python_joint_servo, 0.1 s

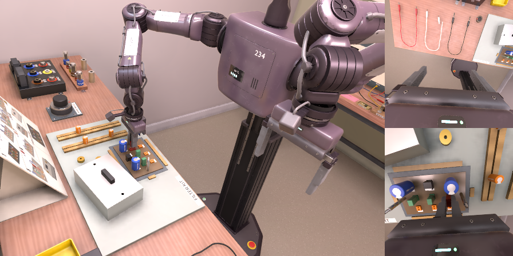R joints 87 56 -113 112 -67 -11 150, 398 -245 56, 0 0 -100, -10 -99 0, 11. L joints -11 141 24 102 -81 50 123, 432 340 429, 0 0 -100, 0 -100 0, 110. Torso joints 789. Base. Camera 870 486 789, -59 -55 -59, -74 65 14
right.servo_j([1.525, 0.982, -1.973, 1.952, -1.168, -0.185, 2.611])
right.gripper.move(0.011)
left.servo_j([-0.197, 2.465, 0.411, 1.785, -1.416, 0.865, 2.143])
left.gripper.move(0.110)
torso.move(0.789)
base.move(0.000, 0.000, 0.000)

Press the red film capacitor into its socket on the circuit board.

right.servo_j([1.521, 0.982, -1.974, 1.950, -1.164, -0.187, 2.608])
right.gripper.move(0.000)
